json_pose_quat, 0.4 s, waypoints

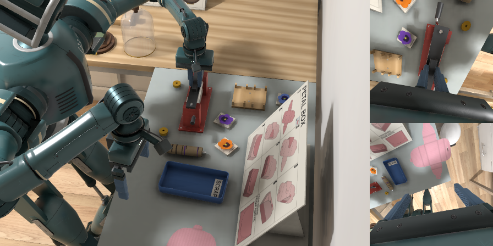R 407 -273 367, 0 0 -100, 0 -100 0, 110. L 364 297 118, 1 0 -100, -99 -14 -1, 15. Base. Camera 765 -936 1305, -23 65 -73, 95 31 -3
{"right": {"position": [0.407, -0.273, 0.367], "rotation": [0.000, 1.000, 0.000, 0.000], "gripper": 0.110}, "left": {"position": [0.364, 0.297, 0.118], "rotation": [0.004, -0.754, 0.657, -0.003], "gripper": 0.015}, "base": [0.000, 0.000, 0.000]}

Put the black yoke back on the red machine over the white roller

{"left": {"position": [0.364, 0.297, 0.124], "gripper": 0.007}}
